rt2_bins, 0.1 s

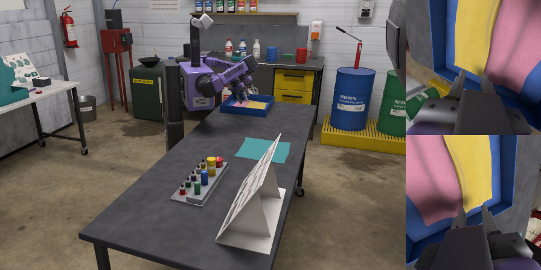R 400 52 85, 38 -26 -89, 72 -51 46, 37. L 516 214 84, 38 -26 -89, -73 51 -46, 37. Base. Camera -378 -2094 817, 20 89 -40, 97 -23 -2

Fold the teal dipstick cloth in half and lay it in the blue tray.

0 129 128 134 133 135 128 140 128 127 135 133 137 128 140 128 128 128
